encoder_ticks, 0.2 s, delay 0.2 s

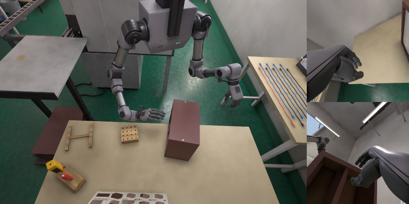R joints -15 23 92 154 -64 -113, 385 -152 1025, 54 83 -15, 21 4 98, 42, tips 15 18 125, 23 75 125, 5 75 125, -13 76 122, -34 76 109. L joints 7 3 126 3 -96 3, 462 278 1066, -1 -1 -100, -100 -1 1, 16, tips 15 -31 124, 22 -62 125, 5 -62 125, -12 -63 122, -32 -64 110. Torso joints 587. Base. Camera 850 -413 1855, -56 24 -79, 35 94 3
1878,2311,3089,3796,1323,757,42,15,18,125,23,75,125,5,75,125,-13,76,122,-34,76,109,2125,2081,3483,2080,953,2077,16,15,-31,124,22,-62,125,5,-62,125,-12,-63,122,-32,-64,110,587,0,0,2048

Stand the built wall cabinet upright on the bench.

1855,2220,3126,3753,1217,683,42,15,18,124,23,75,125,5,75,125,-14,76,122,-34,76,109,2126,2081,3483,2081,953,2077,17,15,-30,125,21,-62,126,5,-62,126,-13,-63,122,-31,-64,110,587,0,0,2048
